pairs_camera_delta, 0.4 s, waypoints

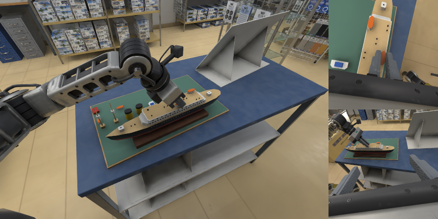R 382 -20 179, -59 -23 77, 74 -54 41, 110. L 48 -25 459, 51 37 78, 47 63 -61, 12. Base. Head 13 46. Camera 446, 0 -69 -72

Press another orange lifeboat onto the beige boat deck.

R: position x=+0 y=+0 z=+0 | L: position x=+0 y=+10 z=+11 grip=-12 | base forward=+0 left=+0 turn_left=+0.0
